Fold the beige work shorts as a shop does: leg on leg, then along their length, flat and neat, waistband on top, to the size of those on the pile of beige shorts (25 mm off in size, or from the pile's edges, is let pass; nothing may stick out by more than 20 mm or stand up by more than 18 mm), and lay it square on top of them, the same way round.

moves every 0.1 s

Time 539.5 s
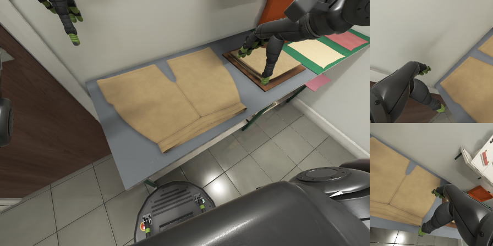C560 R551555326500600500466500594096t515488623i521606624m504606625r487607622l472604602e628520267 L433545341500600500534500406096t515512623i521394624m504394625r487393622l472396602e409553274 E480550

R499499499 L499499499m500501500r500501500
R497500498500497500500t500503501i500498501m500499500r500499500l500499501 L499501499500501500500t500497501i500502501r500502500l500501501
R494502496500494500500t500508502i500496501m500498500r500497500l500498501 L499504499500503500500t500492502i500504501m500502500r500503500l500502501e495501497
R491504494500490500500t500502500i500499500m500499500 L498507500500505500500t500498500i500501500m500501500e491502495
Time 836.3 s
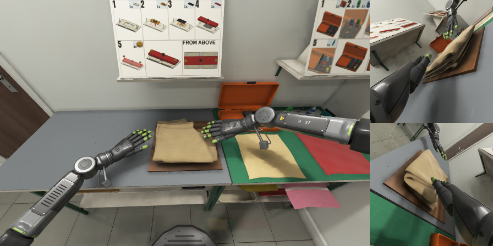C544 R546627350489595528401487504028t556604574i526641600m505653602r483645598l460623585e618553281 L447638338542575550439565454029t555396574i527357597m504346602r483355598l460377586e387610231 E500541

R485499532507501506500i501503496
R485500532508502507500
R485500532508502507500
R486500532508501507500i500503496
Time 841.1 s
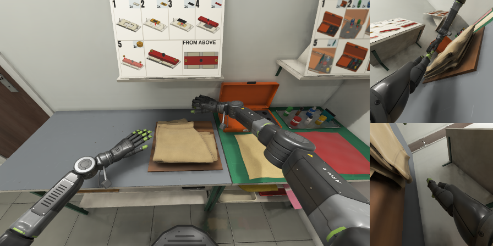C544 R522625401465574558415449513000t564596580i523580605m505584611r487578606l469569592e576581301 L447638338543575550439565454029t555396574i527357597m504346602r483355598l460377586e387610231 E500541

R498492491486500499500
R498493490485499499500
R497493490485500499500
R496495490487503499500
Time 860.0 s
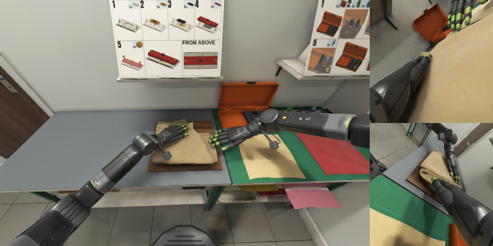C544 R557635341493599507400493502029t555604574i527643597m505653602r482645597l460623585e615548283 L489644354521594527441534427029t555396574i527357597m504346602r483355597l460377586e413616265 E500541

L499504499
L499504499r499500500
L499504499m500502501
hold
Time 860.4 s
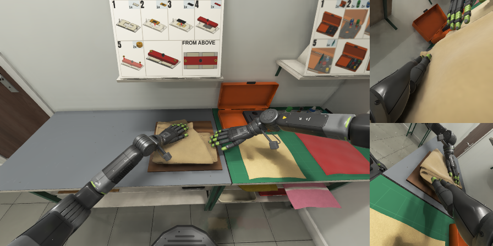C544 R557635341493599507400493502029t555604574i527643597m505653602r482645597l460623585e615548283 L489645355522594528441535427030t555396574i527356596m504345600r482354596l460377586e413616265 E500541

L499503499m500503502r500502502
L499504499i499501501m500503503
Lm500503504
Li499502502
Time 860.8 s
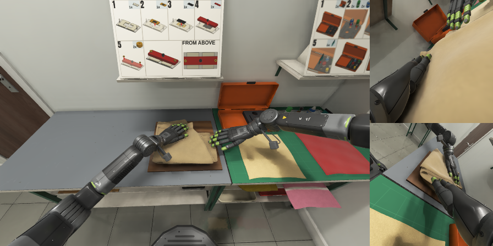C544 R557635341493599507400493502029t555604574i527643597m505653602r482645597l460623585e615548283 L489645355522593528442536427030t555396574i527356596m504345600r482354596l460377586e413617265 E500541

Lt500501501r500502503l500500499
Lm500504505r500503503
Lt501501501
Li499502503m500504505r500503503
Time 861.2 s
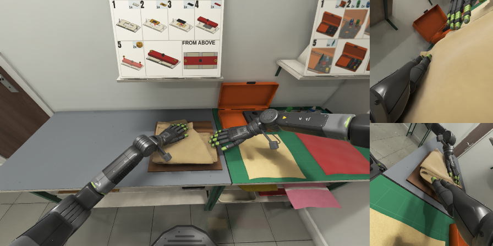C544 R557635341493599507400493502029t555604574i527643597m505653602r482645597l460623585e615548283 L489645355522593528442536427030t556396575i527356596m504346601r482355596l460377585e413617265 E500541

L499504498t501500500l500500501
Lm500504505
R499503500 Lr500503504
R499508500 L499504499m501505505
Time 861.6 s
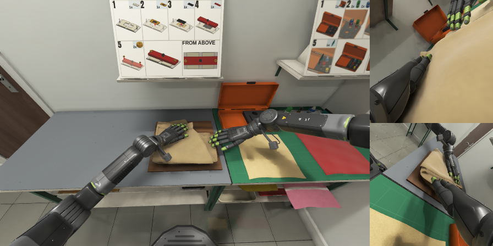C544 R557636341493599507400493502029t555604574i527643597m505653602r482645597l460623585e615549284 L489645355522593529442536427030t556396575i526356597m504346601r482355597l460377585e413617265 E500541

R499511500 Lt501500500
R500510499 L499505499i500502502m501505505
R500509499 Lt501501500
R499508499m500498504 Li500502502
